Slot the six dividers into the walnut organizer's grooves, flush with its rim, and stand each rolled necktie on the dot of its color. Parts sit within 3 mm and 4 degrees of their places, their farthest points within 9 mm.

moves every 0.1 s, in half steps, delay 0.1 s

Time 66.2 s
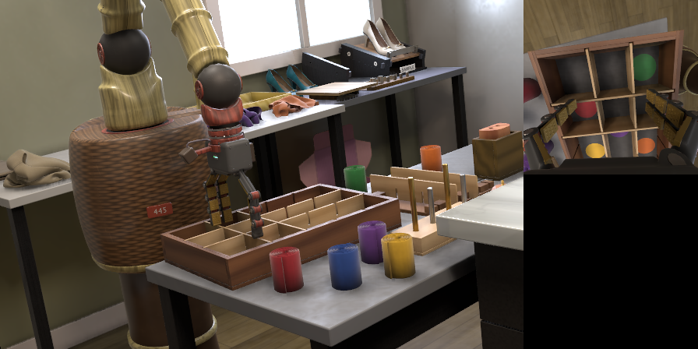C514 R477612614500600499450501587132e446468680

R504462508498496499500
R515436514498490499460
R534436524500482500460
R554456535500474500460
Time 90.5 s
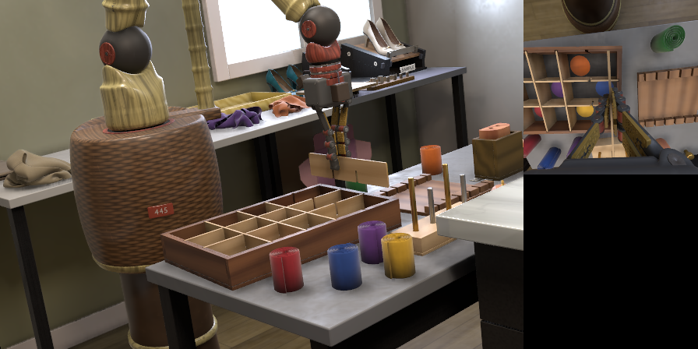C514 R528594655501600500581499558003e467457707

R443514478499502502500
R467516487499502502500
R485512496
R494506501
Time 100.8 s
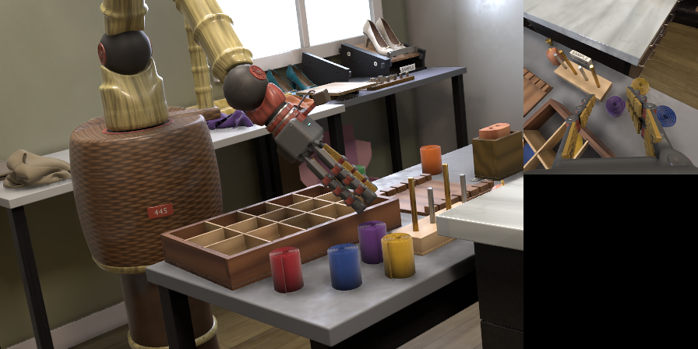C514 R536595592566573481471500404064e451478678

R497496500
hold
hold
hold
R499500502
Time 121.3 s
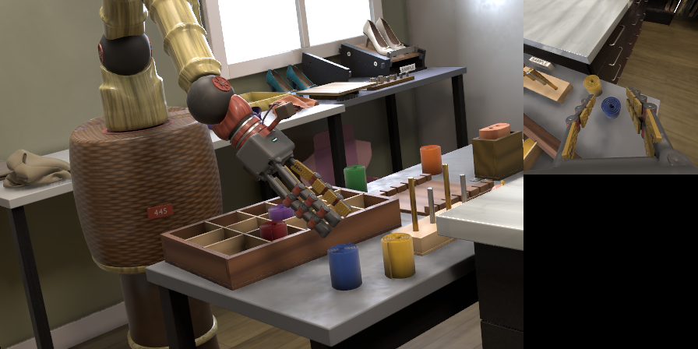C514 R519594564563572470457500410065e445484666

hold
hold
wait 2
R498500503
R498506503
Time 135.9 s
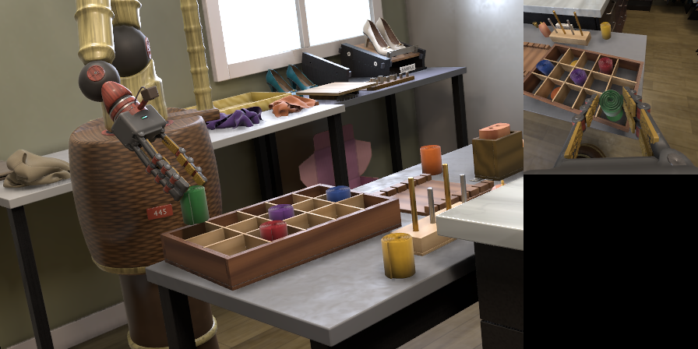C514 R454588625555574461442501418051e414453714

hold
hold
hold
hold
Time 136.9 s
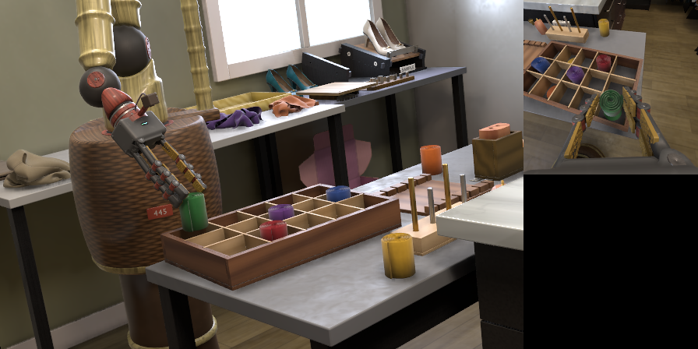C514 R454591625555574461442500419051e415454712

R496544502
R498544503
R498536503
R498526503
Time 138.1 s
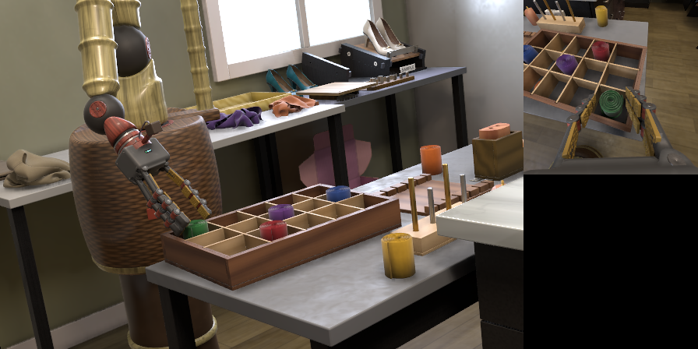C514 R453604624555574460441500419064e414464706

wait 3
R499486502
R502474501
R513462493500498500500
R528458484500496500500
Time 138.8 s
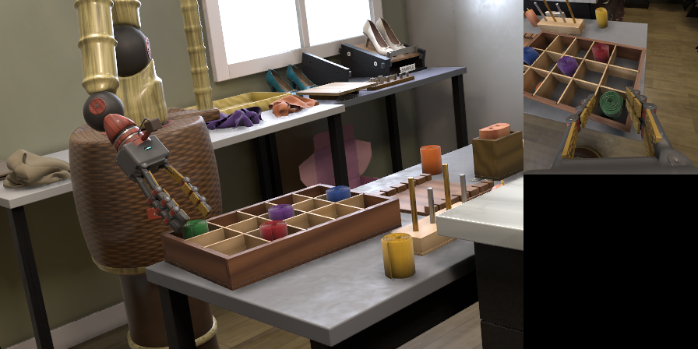C514 R454602624555574460441500419064e414462708

R547464469500494500500
R565476459500494500500
R579486450498492499500
R586492448498492499500
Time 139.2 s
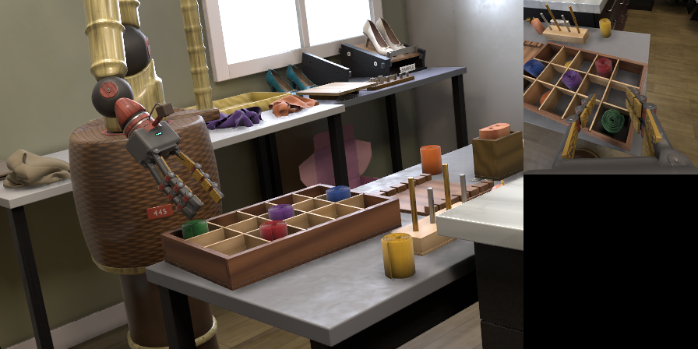C514 R463595618556574462444500417064e418459705

R589494445498492499500
R589496445498492499500
R589496445498492499500
R589496445498492499500
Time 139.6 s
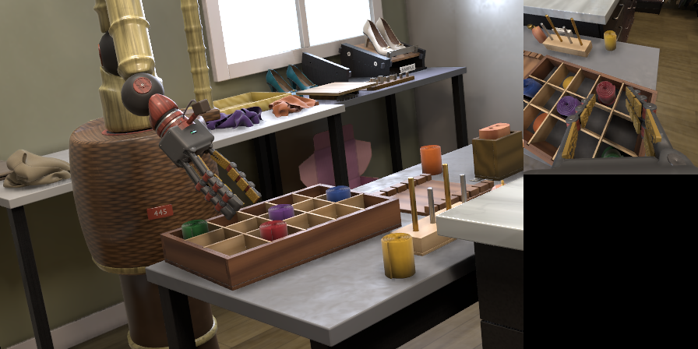C514 R483595606558574466449500414064e427463695

R587494444500492497500
R587494444500492497500
R587494444497492498500
R587496444497492498500
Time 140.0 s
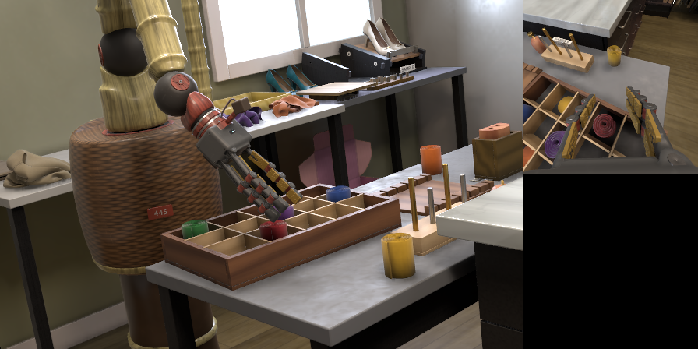C514 R502595594561573470455501411064e436468684

R589494445498492499500
R587494444498492499500
R587494444497492498500
R586496445498492496500
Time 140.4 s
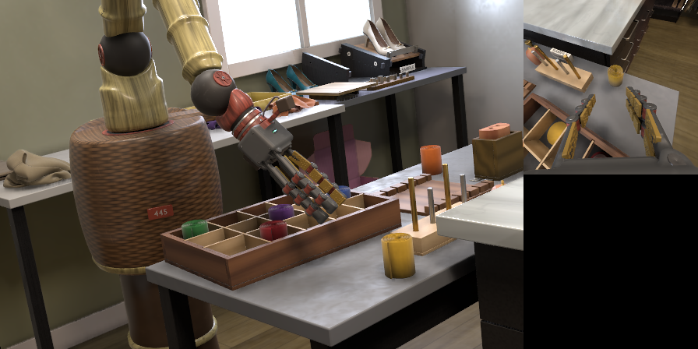C514 R522595582563573473460500408064e446475674

R578494449500492497500
R564494456498494499500
R545494469498496499500
R526494483
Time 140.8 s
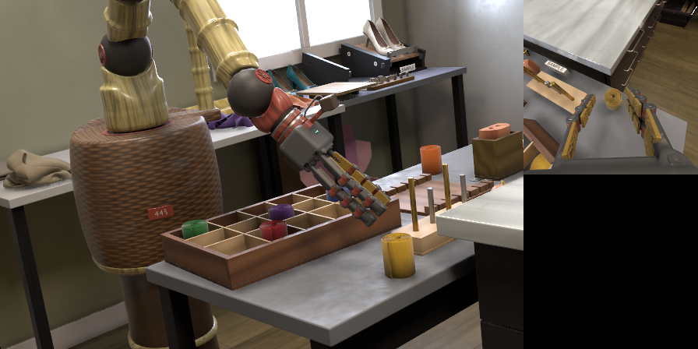C514 R539595571565573477466501406064e455485666

R509494492
R500494500498500499500
hold
hold
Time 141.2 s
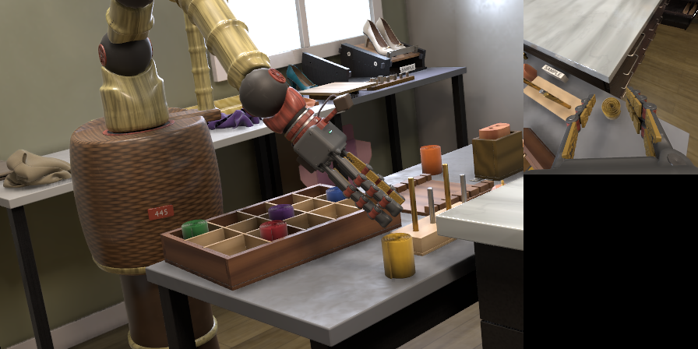C514 R543595568565572477467500406064e457487664

hold
R497502500
R496506502
R496514502
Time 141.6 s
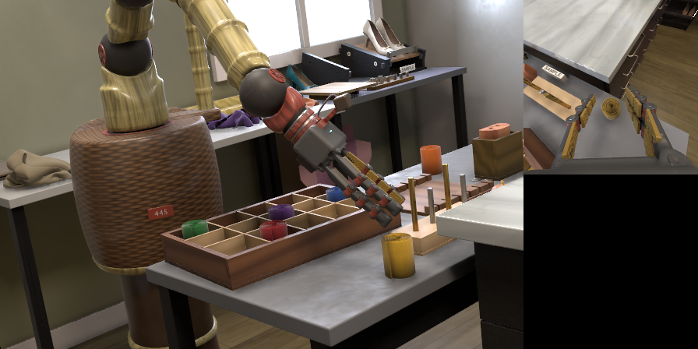C514 R543595568565572477467500406064e457488664

R496520502498500499500
R496528502
R496530502
R496526502
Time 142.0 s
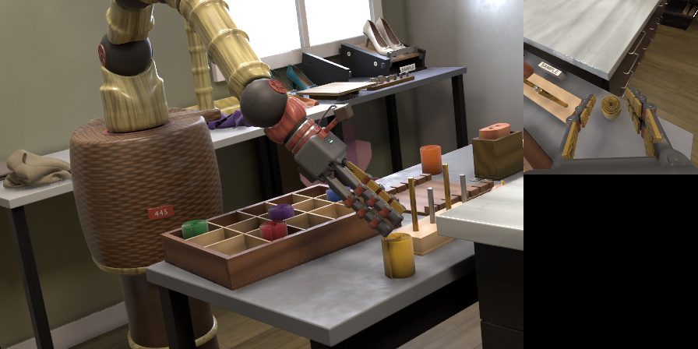C514 R543600568566572477467500406064e458491663

R498520503
R498514503
R498506503
hold
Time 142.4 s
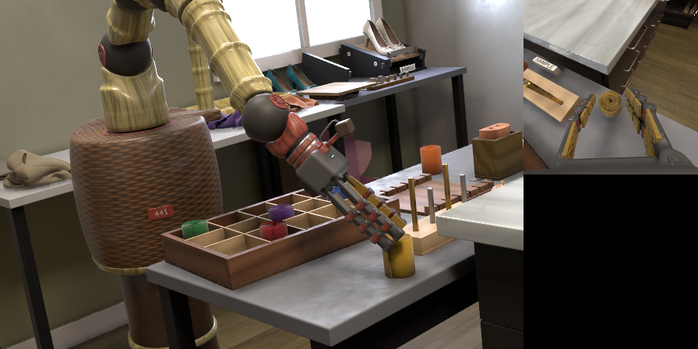C514 R543606568566572477467500406064e458495662

R498496503
R498496503500500500483
hold
hold
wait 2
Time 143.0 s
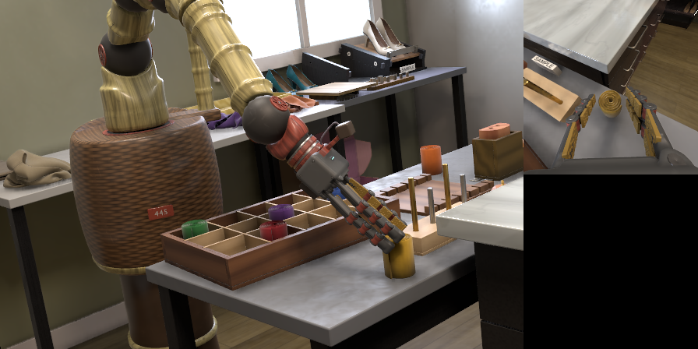C514 R543606568566572477467500406064e458495662

hold
hold
hold
hold
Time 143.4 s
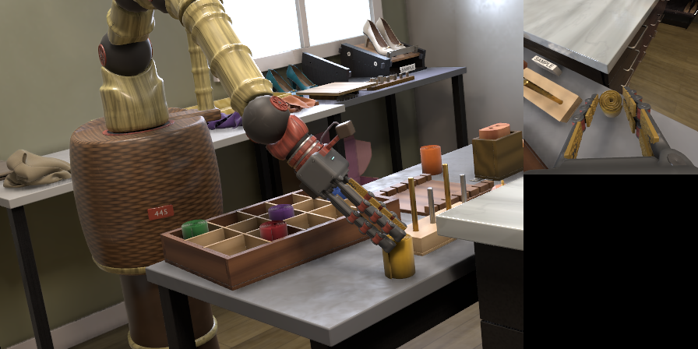C514 R543606568566572477467500406051e458495662

hold
hold
hold
R496494502
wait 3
R498484503
R498468503
R498444503
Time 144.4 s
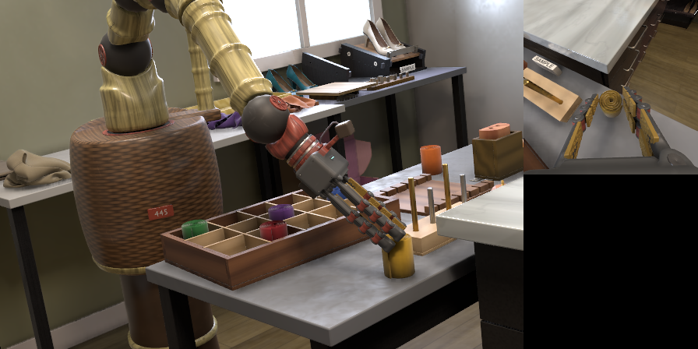C514 R543605568566572477467500406051e458495662

R495430506
R493418515
R487424530500498500500
R479444552
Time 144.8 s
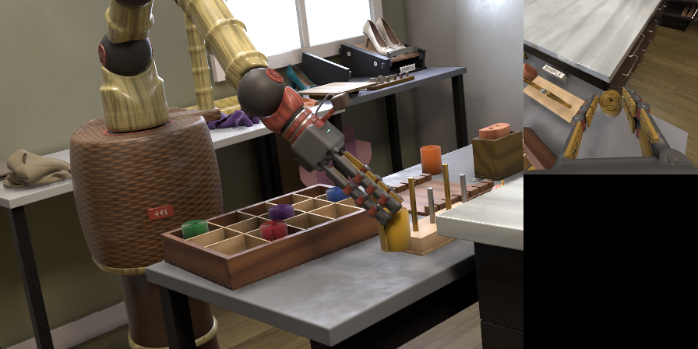C514 R542592569566572477467500406051e456485665

R472466572501496498500
R464484589503494500500
R461492596502494501500
R461498602502494501500
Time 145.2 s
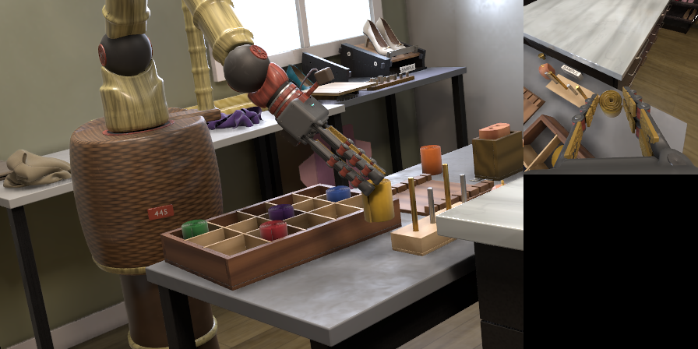C514 R537584583566571478469500405051e452472675

R460500603500494500500
R460498603501494498500
R460498600503494500500
R463502596502494501500
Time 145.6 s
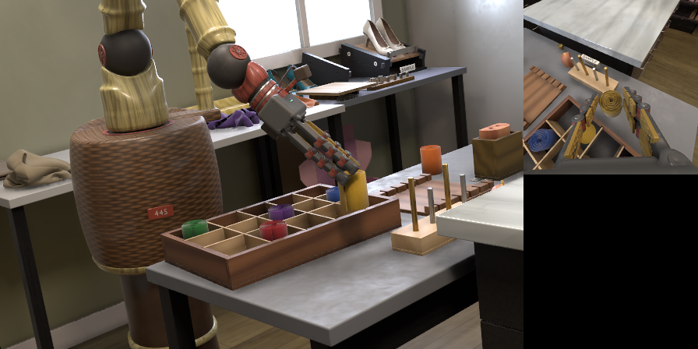C514 R529584604567571480472499404051e447463687

R467508588502494501500
R472514572
R479518550502496501500
R488518529
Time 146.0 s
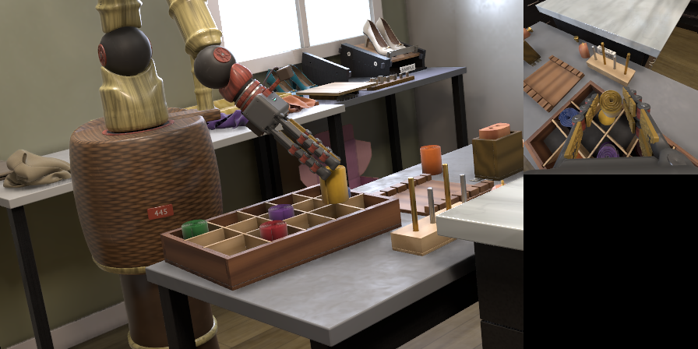C514 R522586622567572482475499403051e442459697

R494514511
Re499524502
hold
R498496503
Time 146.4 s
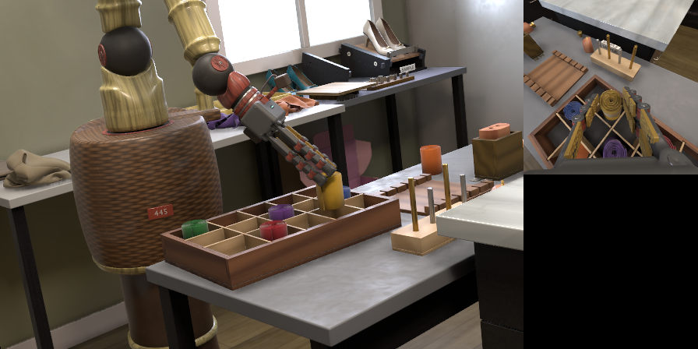C514 R521590626567572484476500403051e442460698

R498496503
hold
hold
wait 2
R497502500
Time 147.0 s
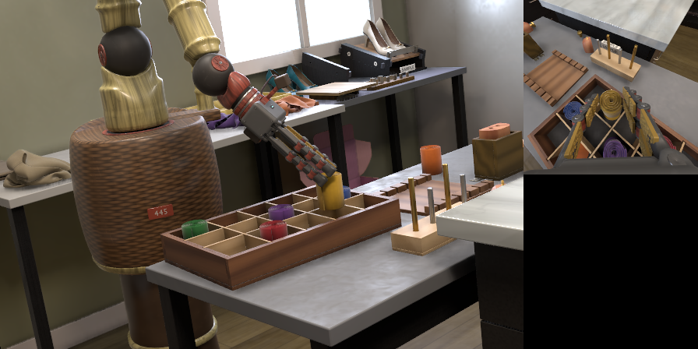C514 R521590626567572483476500403051e442460698

R499510502500500497500
R500522500
R500532500
R500540500
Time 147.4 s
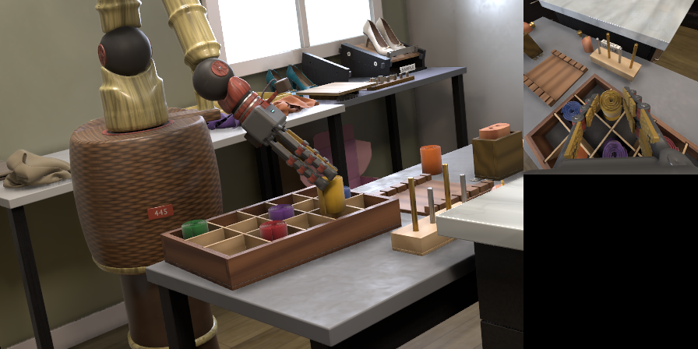C514 R521592626568572483476500403051e442463697

R500542503
R498534503
R498524503
R497512500
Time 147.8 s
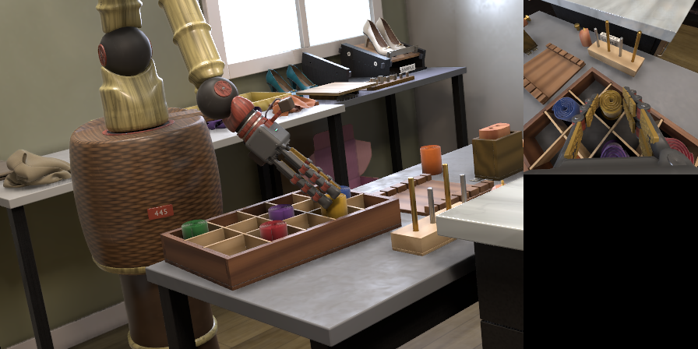C514 R522602625568572484476500403051e444469694

R499504502500500500513
hold
R498498503
hold
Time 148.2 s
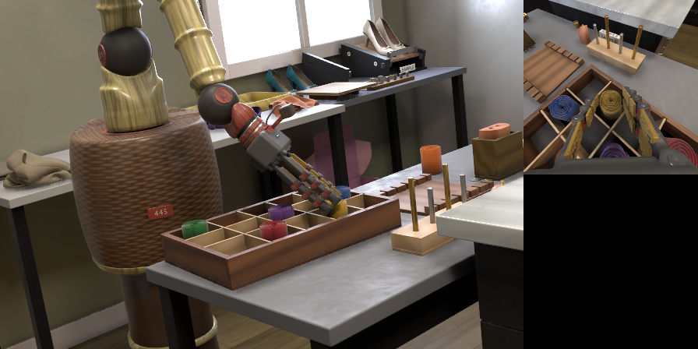C514 R522604625568572484476500403051e444471693

hold
hold
hold
hold
R498486503
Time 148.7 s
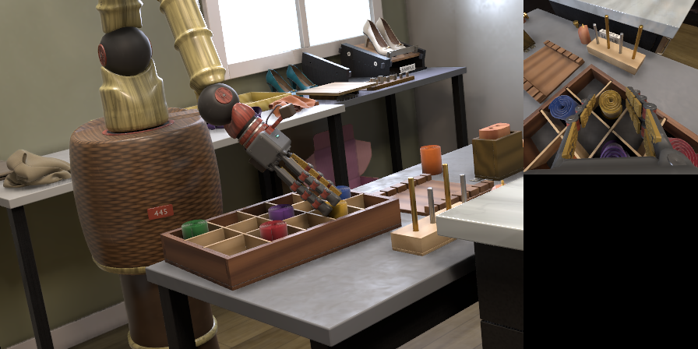C514 R522604625568572484476500403064e444471693

R499474504
R506460515498496499500
R517456531500492500500
R532464553500490500500
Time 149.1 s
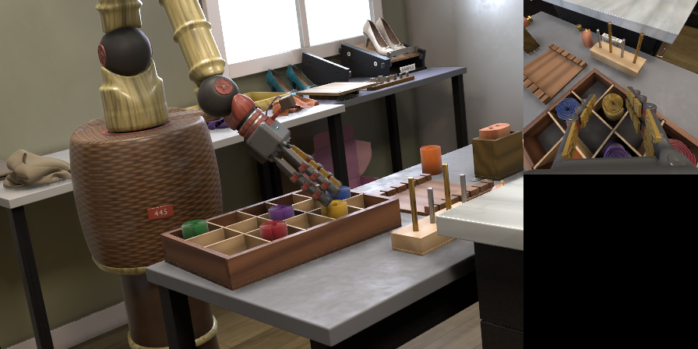C514 R523599627568571484478500402064e444468695

R544474570500486500500
R553486585500482500500
R558492591500480500500
R560498595500480500500
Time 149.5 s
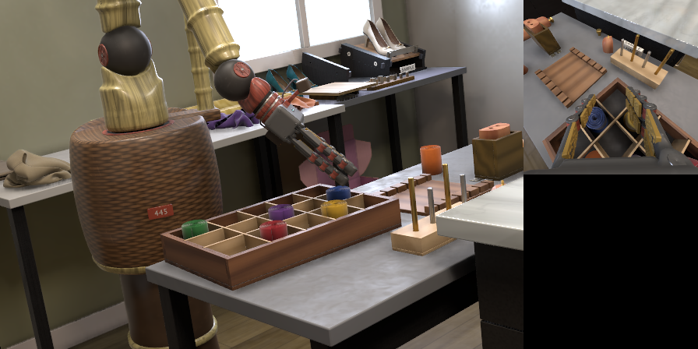C514 R533594643569572492488500401064e447463702

R559496594501480498500
R557496596501480498500
R557496596501480498500
R559496594501480498500
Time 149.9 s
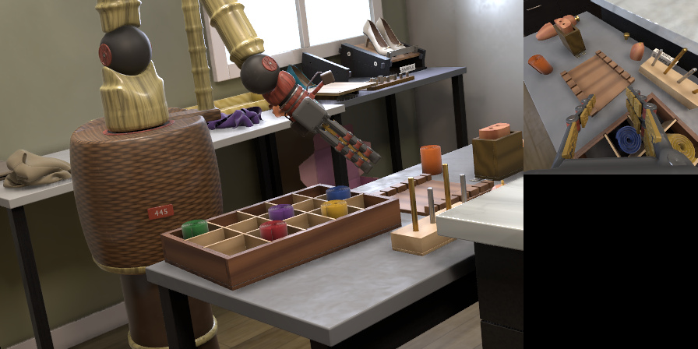C514 R547595663569572501502500400064e452462708

R559496594501480498500
R559498594500480500500
R559496594500480500500
R559496594501480498500
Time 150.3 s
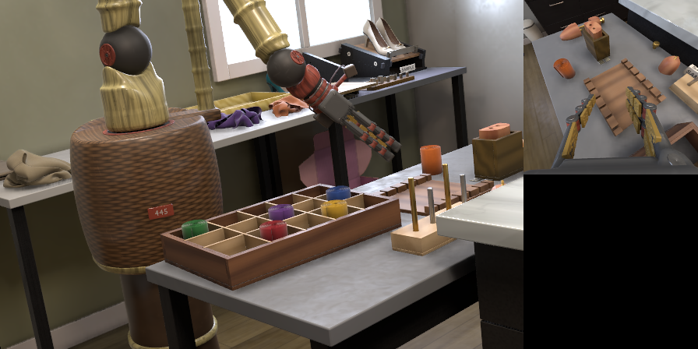C514 R560595683568572511517499401064e459463714

R559494594501480498500
R559496594501480498500
R559496594501480498500
R557496593501480498500
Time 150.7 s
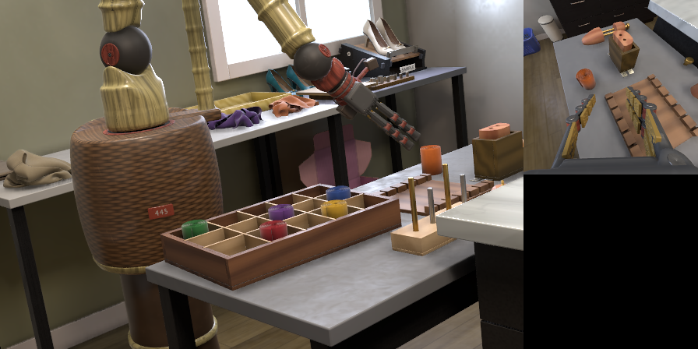C514 R573595702566572521530500405064e467464720

R555494592500480500500
R550496585500482500500
R545496573501486498500
R531496552501490498500
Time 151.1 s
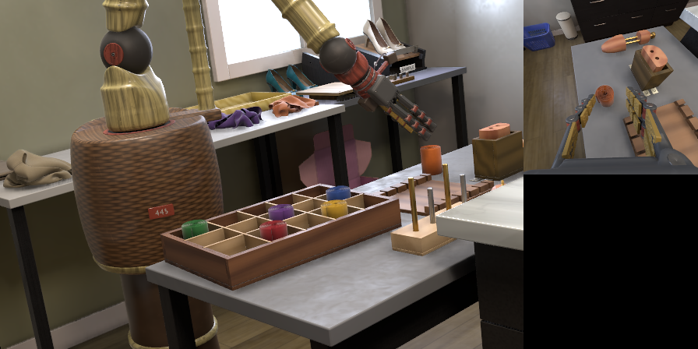C514 R585595721562572530543500410064e476466725

R517494531501494498500
R506492512
R499496504
hold
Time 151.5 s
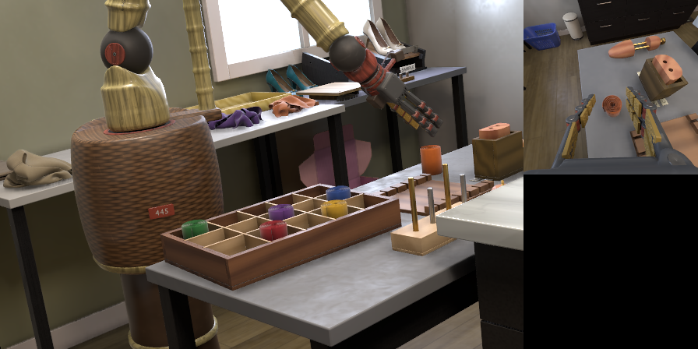C514 R589595727562572532546500411064e479467727

R496498502500498500500
hold
R497496500
hold
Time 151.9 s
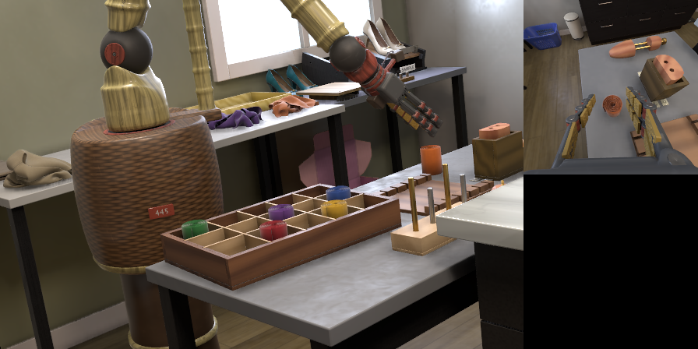C514 R589595727561572533547500412064e479467727

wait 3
R499502502
R500508503
R502516501
R503522500
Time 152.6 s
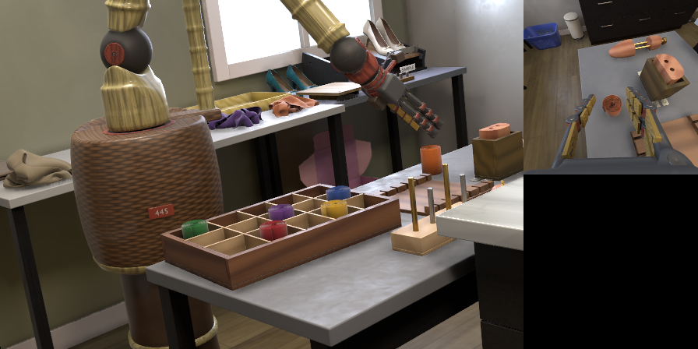C514 R589596727561572533547500412064e480468727

R503528500
R503530500
R502526501498502499500
R499520502
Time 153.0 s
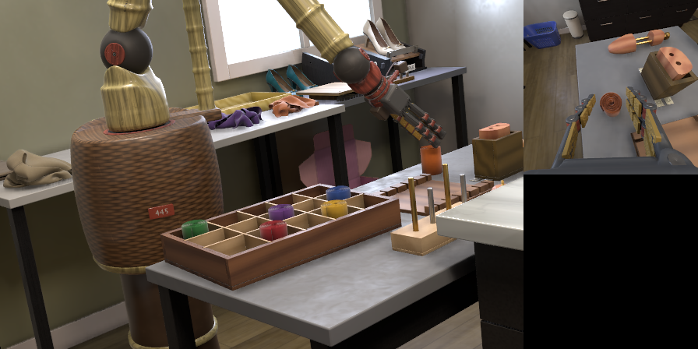C514 R590602726561572533547500412064e483473726

R495514503
R496506502
hold
hold
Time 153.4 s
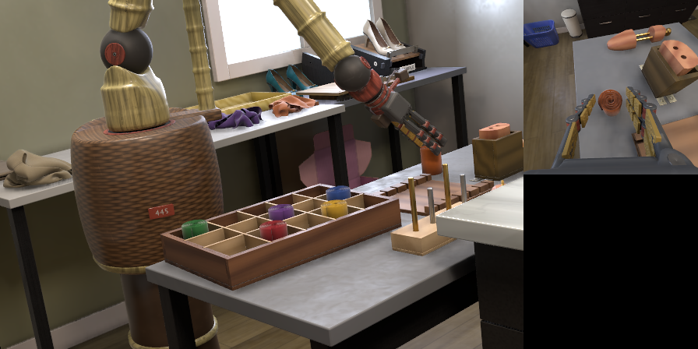C514 R590606727562572532547500411064e484476726

R499496502500500500483
hold
hold
hold
hold
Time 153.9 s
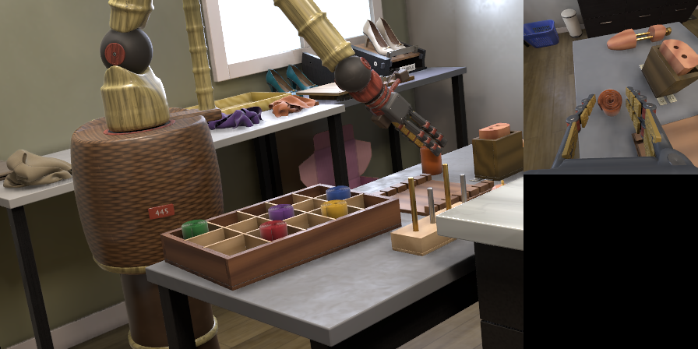C514 R591607727561572532547500411061e484476726

hold
hold
hold
hold
hold
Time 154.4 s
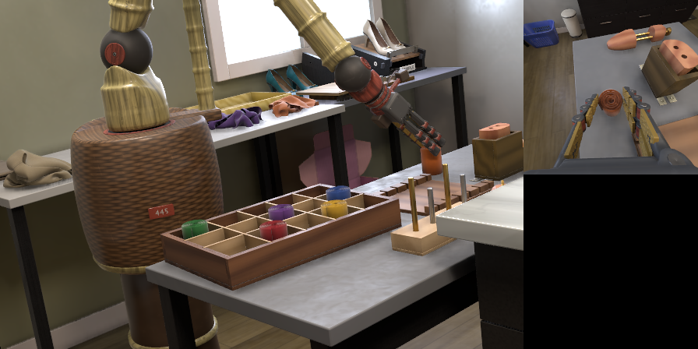C514 R591607727561572532547500411051e484476726

R494484501
R493472499
R483458489500502500500
R467454477500506500500
R448452462501510498500
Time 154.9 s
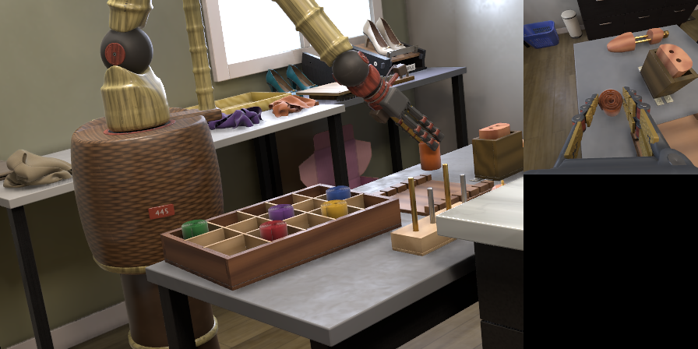C514 R589602726562572532546500411051e482472726

R430460450500514500500
R419470442500516500500
R414476435500518500500
R410482433502520501500
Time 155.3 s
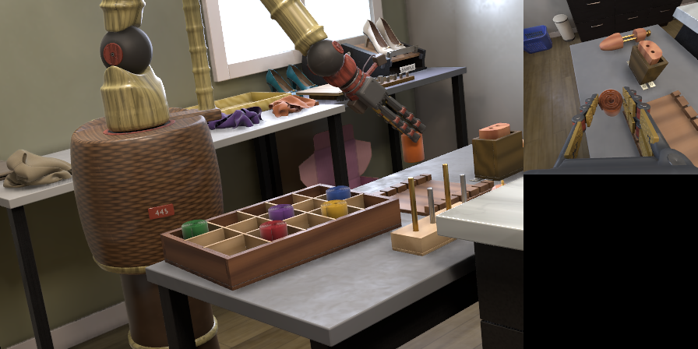C514 R576594715565571526537499407051e469463725

R410482433500520503500
R412482434499518502500
R412482434499518502500
R411482433500520500500
